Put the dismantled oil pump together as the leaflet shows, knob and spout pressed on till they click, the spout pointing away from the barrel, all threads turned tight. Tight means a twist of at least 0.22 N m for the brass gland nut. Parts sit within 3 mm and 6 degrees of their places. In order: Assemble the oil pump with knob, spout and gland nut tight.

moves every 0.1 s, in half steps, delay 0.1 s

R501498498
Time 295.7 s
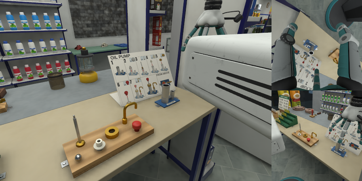C525 R573528403500600500406500467158t500410647i585472647m553573647r447573647l415472647e574399326

R500488497500498500500t500504500i496501500m498497500r502497500l504501500
R498472496500496500500t500507500i493502500m496494500r504494500l507502500
R485454487500494500500t500510500i491503500m494492500r506492500l509503500
R467442474500490500500t500510500i491503500m494492500r506492500l509503500
R445450460500488500500t500508500i491503500m494492500r506492500l509503500
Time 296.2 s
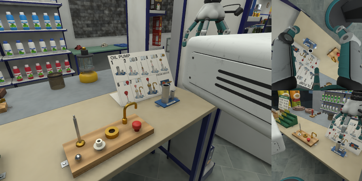C525 R569519401500600500408500462141t500421647i575475647m546564647r454564647l425475647e573396319

R424470450500488500500t500506500i490503500m494492500r506492500l510503500
R414492444499486502500t500505500i490504500m494491500r506491500l510504500
R412506443499486502500t500506500i490504500m494491500r506491500l510504500
R412518443499488502500t500507500i490503500m494491500r506491500l510503500
R412524443499488502500t500507500i489503500m493491500r507491500l511503500
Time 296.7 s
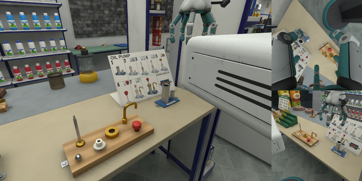C525 R546518386501600500413501451113t500432647i560481647m537551647r463551647l440481647e569394308

R414528444500488503500t500508500i489503500m493491500r507491500l511503500
R415530443500488503500t500508500i489504500m493491500r507491500l511504500
R415530443499488502500t500509500i489504500m493491500r507491500l511504500
R414530444499486502500t500508500i489504500m493491500r507491500l511504500
R415530445500486503500t500509500i489503500m493491500r507491500l511503500
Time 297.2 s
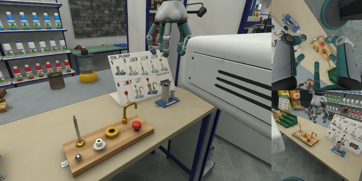C525 R522526371501600500419501441082t500445647i544486647m527537647r473537647l456486647e563394308

R415530445500488503500t500510500i489503500m493490500r507490500l511503500
R415530443499488502500t500511500i489504500m493490500r507490500l511504500
R414528444499488502500t500511499r504493499
R415530445499488502500t500511499i494502499m497495499r504495499l506502499
R415530445499488502500t500511500i495501500m498496500r503496500l505501500
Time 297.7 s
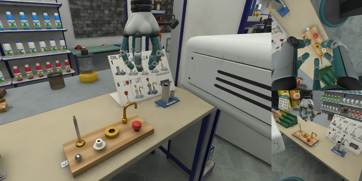C525 R498534355501600500427501432051t500461646i530490647m518525647r482525647l470490647e551397311

R414530444500488503500t500511500i497501500m498498500l503501500
R414530444500486503500t500504499i490503497m494492497r505493497l510503497
R416534444499486502500t500516493i475508487m485479487r515479487l525508487
R417538447499488502500t500502500i501500500m501501500r499501500l499500500
R420546449499488502500
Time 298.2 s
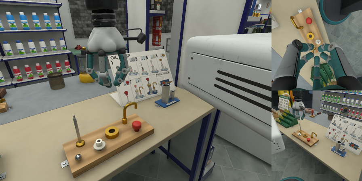C525 R474543340501600500436501423017t500478643i513496641m508511641r492511641l487496641e534404311

R424554450500488503500
R431564454500488503500
R439572458499488502500
R448584466499488502500
R460592473500492503500
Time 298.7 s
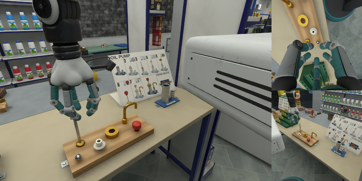C525 R455562328501600500445501416039t500473646i526492646m516522646r484522646l474492646e514418310

R473590482500496503500
R486580488
R495562496
R501542498
R501520498
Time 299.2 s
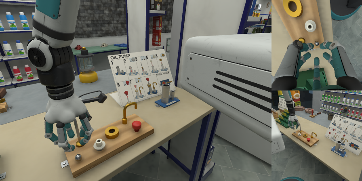C525 R450582325501600500447500415039t500472646i526492646m517522646r484522646l474492646e503433311

R501506498
hold
R503498500
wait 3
R504496498
hold
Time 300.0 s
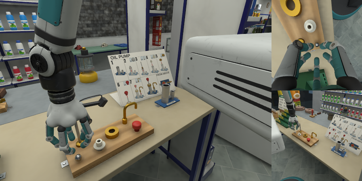C525 R450583325500600500447500415039t500472646i526492646m517522646r484522646l474492646e502433311

R504496498
hold
hold
R501510498
R501524498
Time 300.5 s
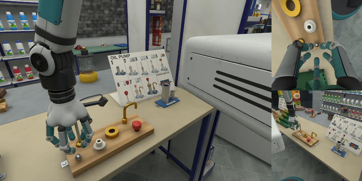C525 R451584325500600500447500415039t500472646i526492646m517522646r484522646l474492646e502434311

R501538498
R500546497
R503546497
R501538498499500502500t500501500i499500500m499499500r501499500l501500500
R503526500t500504500i496501500m497497500r502497500l504501500
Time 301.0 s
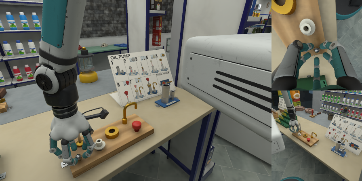C525 R450595325500600500447500415039t500473646i526492646m516522646r484522646l474492646e497443312

R503514500
R501506498t500504500i496501500m497496500r503497500l504501500
Rt500504500i496501500m498496500r503497500l504501500
Rt500504500i496501500m498496500r503497500l504501500
R503498500t500504500i496502500m497496500r502496500l504502500
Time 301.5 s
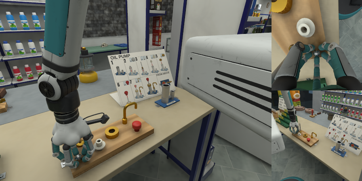C525 R450598325500600499447500415026t500479646i520493647m513517647r488518646l480493647e496445313

Rt500504500i495502500m497496500r502496500l504502500
Rt500504500i495502500m497496500r502496500l505502500
Rt500504500i495501500m497496500r503496500l505501500
Rt500501500i498500499m499498499r501499499l502500499
Rt500504497i493502495m495494495r504494495l507502495
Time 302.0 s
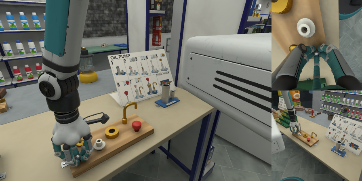C525 R450598325500600499447499415019t500483647i516495647m510514648r489515647l483495648e496445313

Rt500508495i488504492m492489492r508490492l513504492
R501494498t500511494i485505491m491487491r509488492l515505491
R501480498t500510495i486505492m491488492
R503460500500498500500
R503430500
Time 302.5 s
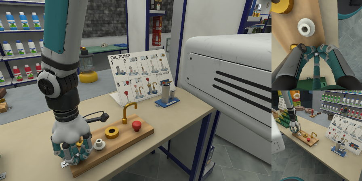C525 R450594325500600499447499415017t500484646i515495646m510513646r490514646l484495646e498441312

R507406501500498500500
R510394503500496500500
R515392507
R525394514501496498500
R537400521
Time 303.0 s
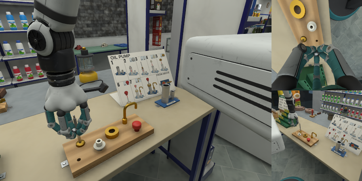C525 R453566327500600500450500414017t500484646i515495646m510513646r490514646l484495646e511421310

R555416531500498500500
R570436542498496499500
R582466552
R590492558500498500500
R590504564500496500500
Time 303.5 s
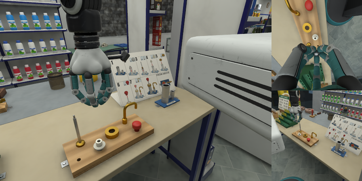C525 R473553340499600499452499412017t500484646i515495646m510513646r490514646l484495646e528408314

R587504567501496498500
R585504570501496498500
R583506572
R582506576501498498500
R581504578501496498500
